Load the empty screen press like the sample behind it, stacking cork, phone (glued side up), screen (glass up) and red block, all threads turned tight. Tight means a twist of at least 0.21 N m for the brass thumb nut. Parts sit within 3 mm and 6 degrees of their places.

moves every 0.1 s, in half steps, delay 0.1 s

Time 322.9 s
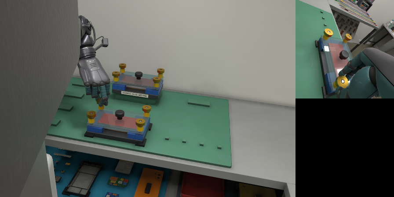C528 R465614455502600503551501414018t513530622i523563623m507563622r492529564l483531557e445559451

hold
Rt509527488i498485496m499488495r500500498
hold
Rt507521492i498489497m499491496r500500499
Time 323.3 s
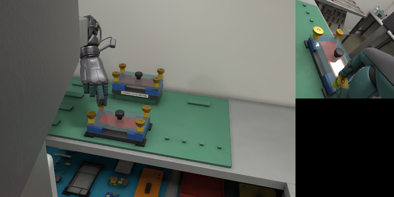C528 R465614455502600502537501407018t513530622i524563623m506563623r492529564l483531557e448559454

R502500501t502507498i499496499m500497499
Rt499500500i499500500m501500500r500500501
Rt500499500i500501500m501501500
R500498503m500501500
R500500503t501500500i500501500m500501500r500500499
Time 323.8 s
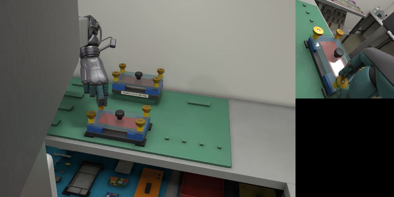C528 R465614455502600502537501407021t512528622i524564623m507564623r493529565l483531557e448559454

R502502501500496500500t501498500i499503500m500503500
R502500501500470500500t501494499i499507499m500507499r500500503l500500502
R502498501500440500500t501493500i500509500m500511500r499501506l500500505
R500498500500418500500t501492500i501509500m500510500l500501510
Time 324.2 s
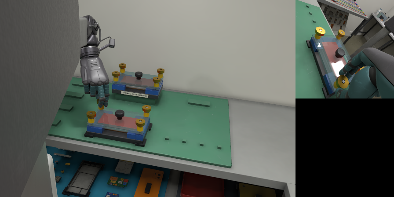C528 R465614456502600502545501411028t513525622i523568623m507568623r493529565l483531557e447559453

R500498500498406499500t501495500m500505500l500501506
R500498500498400499500r500501503
R503498500498398499500t501499500r500501503l500501502
R503498500500398500500r500501503l500501503
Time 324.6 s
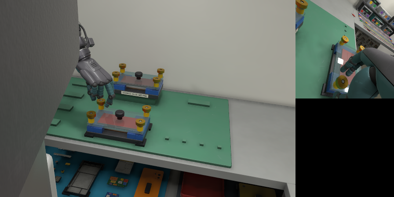C528 R465614456500600502590501457043t514518622i524577623m507577623r492530572l482531564e438558439

R502498501500398500500r499501503
R500500500500400500500r499501503l500501502
R500500500500400500500l500501502
R500500500500398500500
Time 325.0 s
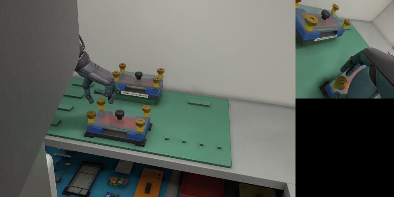C528 R465613456499600500596501529044t515518622i524577623m507577623r491531576l482532567e440557420

R503498500501398498500l500500502
R503498500503402500500
R503498500502406501500
R503498503502412501500l500500501
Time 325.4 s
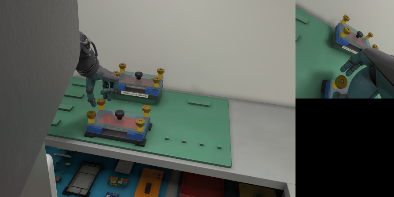C528 R465613455500600499552501586044t515518622i524577623m507577623r491532578l482532569e450556406

R503498503502420501500
R503498503502448501500
R500500503502478501500l501500501
hold
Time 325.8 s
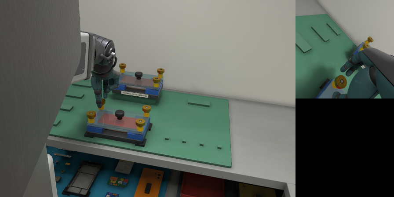C528 R465613455501600499500501600044t515518622i524577623m507577623r491532578l482532569e462556405

hold
R502504501t500501500i500498500
R500508500500500503500t500504500i500494500m500496500
R500506500t500505500
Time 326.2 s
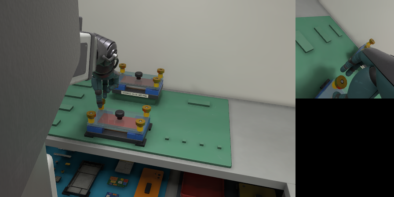C528 R465613455500600500498500600044t515518622i524577623m507577623r491532578l482532570e463557405

Ri500494500m500496500
Rt500504500i500493500m500496500
Rt500504500i500494500m500496500
Rt500504500i500493499m500496500
